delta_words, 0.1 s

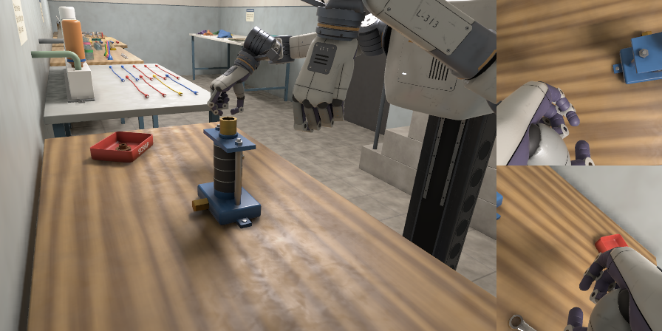R -53 262 990, -2 100 -6, -87 -5 -49, 13, tips 18 28 106, 18 66 108, 6 44 74, -10 40 66, -21 39 60. L 124 156 589, 31 80 51, 53 -59 60, 10, tips 17 -30 107, 18 -65 108, 6 -44 74, -10 -40 66, -21 -39 60. Base. Camera 1136, 1 38 92, 100 -3 0

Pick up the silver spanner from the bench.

R right 1 down 31 away 46 tipaway 1 cw 3 tipleft 1t500500500m500500499r500500500l500500500 L right 19 up 6 near 7 tipaway 1 ccw 5 tipright 5 close 1t500500500i500500500m500500500r500500500l500500500 B500500500
